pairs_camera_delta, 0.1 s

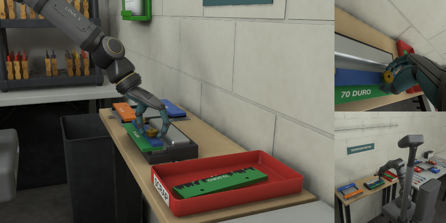R -38 49 853, -2 96 27, 95 10 -29, 34, tips 12 16 105, 20 62 105, 5 63 106. Base. Camera 342, 0 -96 -27

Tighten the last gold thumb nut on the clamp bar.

position x=+0 y=-2 z=+0 rotation rx=+0.2 ry=-21.0 rz=-6.5 grip=+1 thumb thumb_x=+0 thumb_y=+0 thumb_z=+0 index index_x=+0 index_y=+0 index_z=+0 middle middle_x=+0 middle_y=+0 middle_z=+0 | base forward=+0 left=+0 turn_left=+0.0
